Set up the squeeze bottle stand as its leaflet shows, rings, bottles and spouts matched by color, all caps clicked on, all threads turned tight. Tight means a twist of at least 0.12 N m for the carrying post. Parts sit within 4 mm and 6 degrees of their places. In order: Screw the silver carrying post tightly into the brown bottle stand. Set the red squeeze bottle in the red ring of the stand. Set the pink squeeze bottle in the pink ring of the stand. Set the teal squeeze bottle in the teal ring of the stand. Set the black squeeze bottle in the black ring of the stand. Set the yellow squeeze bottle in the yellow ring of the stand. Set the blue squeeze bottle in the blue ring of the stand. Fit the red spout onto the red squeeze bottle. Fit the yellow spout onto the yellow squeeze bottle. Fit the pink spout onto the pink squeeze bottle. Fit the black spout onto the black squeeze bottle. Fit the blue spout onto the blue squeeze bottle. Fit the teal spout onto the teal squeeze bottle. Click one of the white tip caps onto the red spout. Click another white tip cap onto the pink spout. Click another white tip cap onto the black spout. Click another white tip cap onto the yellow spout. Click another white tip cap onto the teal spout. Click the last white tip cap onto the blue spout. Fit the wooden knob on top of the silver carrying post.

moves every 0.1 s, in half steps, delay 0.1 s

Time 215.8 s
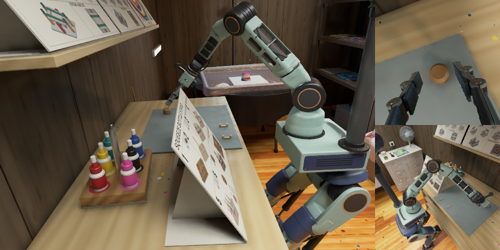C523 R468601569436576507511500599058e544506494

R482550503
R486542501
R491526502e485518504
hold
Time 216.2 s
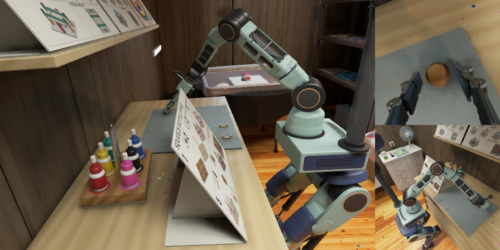C523 R464611569436576507511500599058e540511497

R499504498
hold
R500500500500500500479
hold
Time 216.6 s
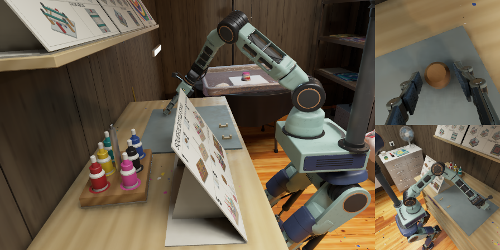C523 R464612569436576507511500599058e539512496

hold
hold
hold
hold
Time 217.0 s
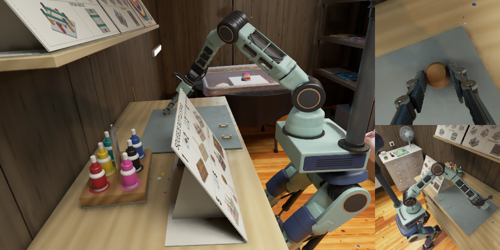C523 R464612569436576507511500599041e539512497

R500500500500500500496
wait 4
R500488500
R499472496
R495454476
R489442456499500498500
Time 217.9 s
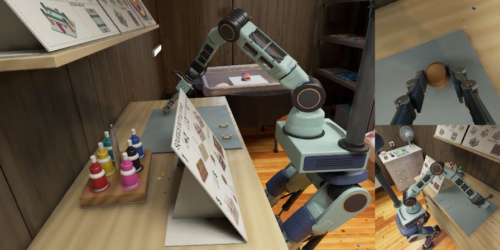C523 R464608568436576507511500599041e540511496

R482440433
R477448417499500498500
R476456408499500496500e522466433
R475460406e522472436
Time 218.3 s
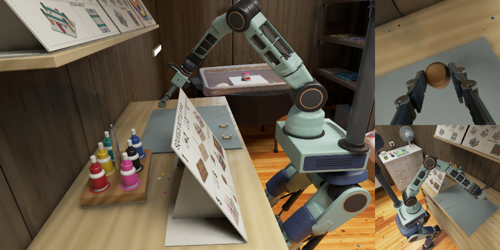C523 R460596552437577507511500599041e546502485

R475464406499500498500e526474441
R476464405499500498500
R475466404498500497500
R475466404
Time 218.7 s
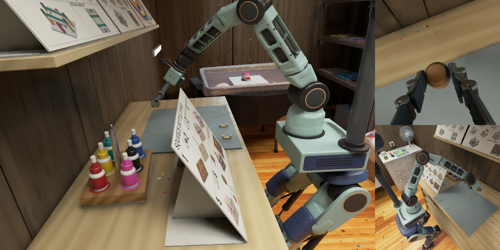C523 R455588531438578507512500599041e552496471

R474466402499500498500
R475466404499500498500
R473466405498500497500e516498448
R475466404e512502446
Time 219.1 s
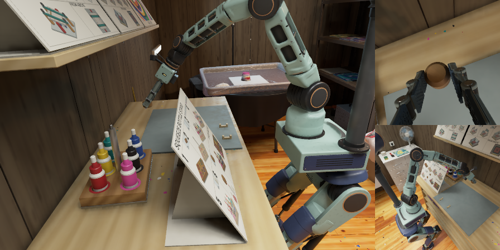C523 R450581513439579506512501599041e558493460

R475468401500498497500
R477468402
R477468402499500498500
R479468403
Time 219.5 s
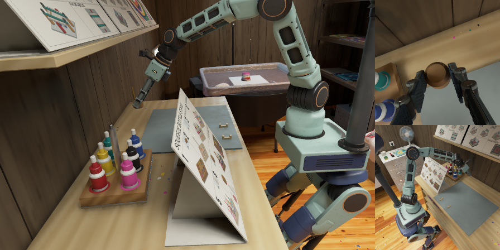C523 R444573488441581506511501599041e561493449

R481470402
R484474399500500503500e514510449
R487476400501500504500e518512447
R490476397501500504500e518514451
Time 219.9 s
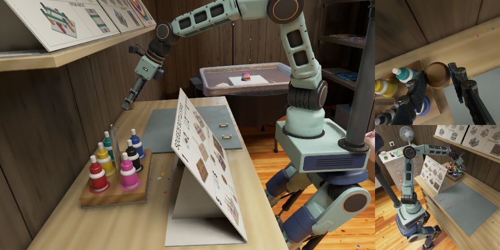C523 R440567466441580506512502599041e564495438

R491476399501500504500e517516452
R491478399501498504500e515518454
R491482399501498504500
R492484403501500504500
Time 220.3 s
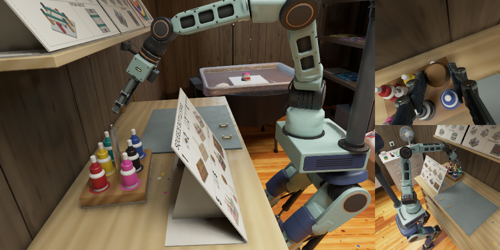C523 R439562444438579506511501599041e568498427

R495488416501500504500
R496494435
R496498458501498502500
R496498475
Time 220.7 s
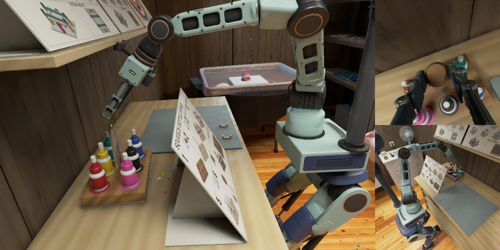C523 R437560427437577507512500599041e570503419

R499500488
hold
R500500500498500501500
hold
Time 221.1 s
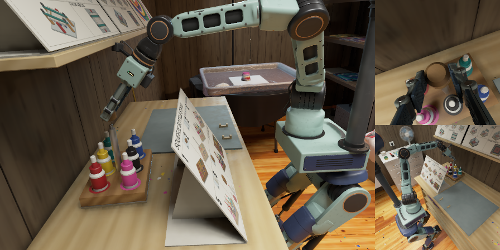C523 R437560425436577507511500599041e569504418

hold
R502510499500500500490
R502522499
R500526497502500499500
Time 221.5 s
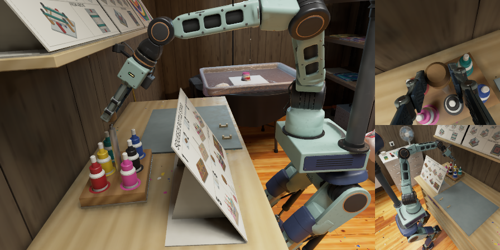C523 R437561425436577507511501599040e570504418

R500524500
R500522500
R500522500
R500522500
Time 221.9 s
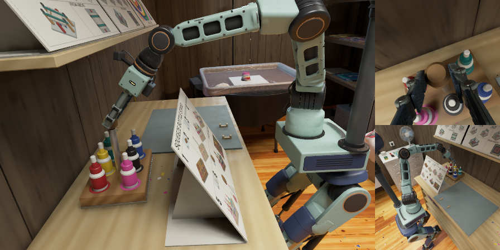C523 R437566424436577507511500599040e569505417

R500520500e498506491
R500526500
R502532499
R500534500
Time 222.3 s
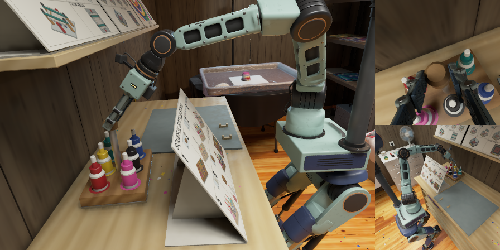C523 R437567424435575507511501599040e569505416

R500534500
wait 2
R500516500
R500502500502500493512
R500500500
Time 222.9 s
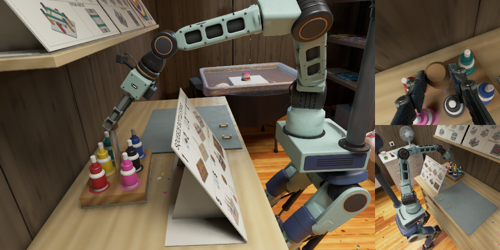C523 R437567424435575507511501599040e570505416

R500496500
hold
hold
R504490499
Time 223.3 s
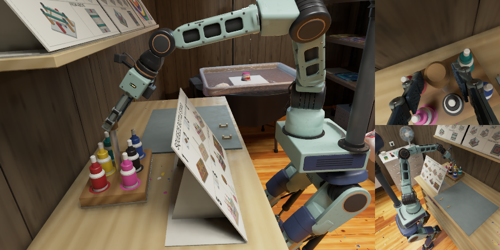C523 R437567424436577507511500599052e569505416

R510476500
R520454500
R528436501500500500538
R535422506
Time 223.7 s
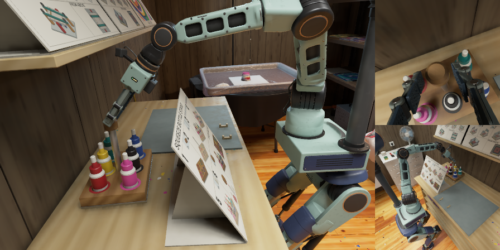C523 R440562424436577508511500599052e572503417

R536422511e533476518
R530432513e525482514
R523446510e518486514
R513466508e510490510
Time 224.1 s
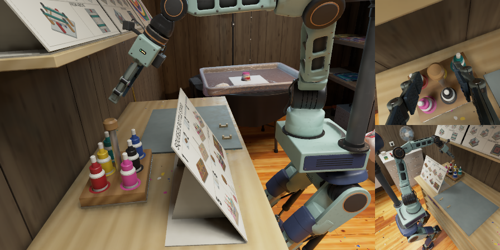C523 R447545426436576507511500599062e579498421

R509480506e506494505
R502490503e502498503
hold
R500502500
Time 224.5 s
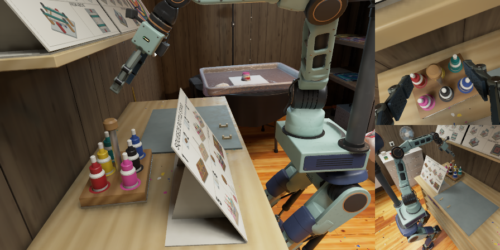C523 R449540428436577508511500599090e581496423

hold
hold
hold
hold
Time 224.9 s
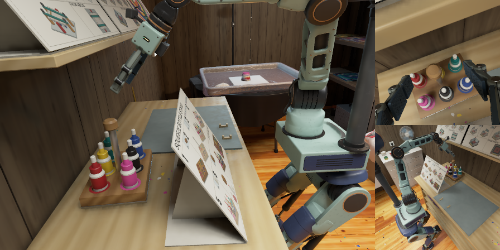C523 R449540428436577508511500599090e581496423

hold
hold
hold
hold
